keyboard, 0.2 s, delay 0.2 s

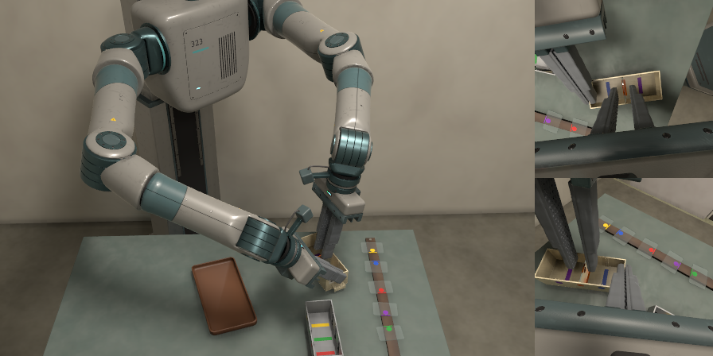R 131 965 937, 64 71 30, 43 0 -90, 1. L 105 945 1001, -19 98 -9, -43 0 90, 21. Camera 1000, -1 60 80, 100 2 0

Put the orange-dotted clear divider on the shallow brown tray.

R> x1 L> f1 s1
